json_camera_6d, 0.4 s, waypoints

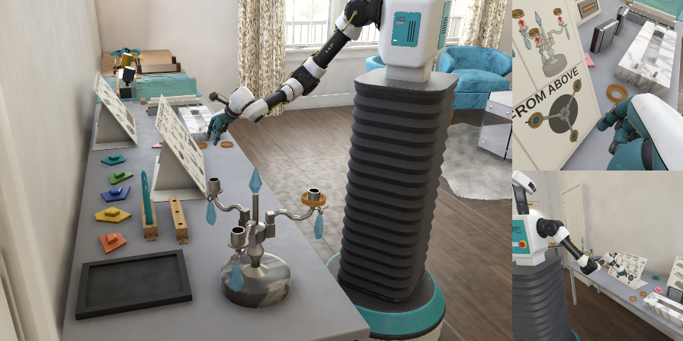R -172 -125 1747, -35 91 23, -39 -37 84, 47, tips 15 5 125, 15 89 126, 6 43 75, -10 40 66, -21 39 60. Base. Camera 697, 0 -92 -40
{"arm": {"position": [-0.172, -0.125, 1.747], "rotation": [-0.850, -0.203, -0.485, -0.394, -0.365, 0.843], "gripper": 0.047, "thumb": [0.015, 0.005, 0.125], "index": [0.015, 0.089, 0.126], "middle": [0.006, 0.043, 0.075], "ring": [-0.010, 0.040, 0.066], "little": [-0.021, 0.039, 0.060]}, "base": [0.000, 0.000, 0.000]}

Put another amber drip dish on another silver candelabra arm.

{"arm": {"position": [-0.171, -0.125, 1.747], "rotation": [-0.850, -0.203, -0.485, -0.393, -0.368, 0.843], "gripper": 0.047, "thumb": [0.015, 0.004, 0.125], "index": [0.015, 0.089, 0.126], "middle": [0.006, 0.044, 0.075], "ring": [-0.010, 0.040, 0.065], "little": [-0.021, 0.040, 0.059]}, "base": [-0.021, -0.011, -0.162]}
